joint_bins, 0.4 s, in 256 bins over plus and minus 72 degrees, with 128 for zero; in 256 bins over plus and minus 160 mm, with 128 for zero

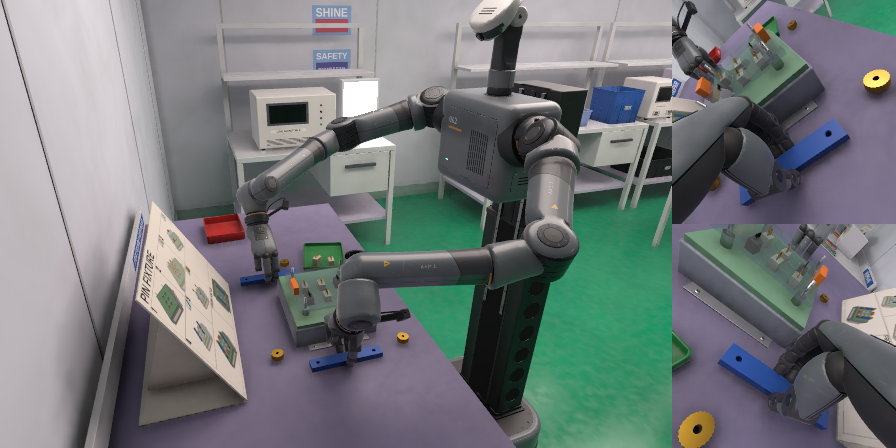R joints 66 36 -70 59 111 -58 -63, 652 -91 876, -1 -2 -100, 7 100 -3, 21, tips 17 28 123, 25 65 125, 6 65 125, -13 42 56. L joints 38 53 -39 78 100 -77 -77, 572 270 869, 0 2 -100, 6 100 2, 23, tips 16 -27 124, 25 -66 125, 6 -66 126, -13 -42 57. Torso joints 710. Camera 862 953 1521, -32 -84 -43, -93 36 0

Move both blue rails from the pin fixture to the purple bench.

127 127 128 126 128 128 127 67 126 114 132 128 137 130 128 136 130 128 128 128 128 128 128 128 128 128 128 81 128 133 128 128 123 128 128 123 128 128 128 129 128
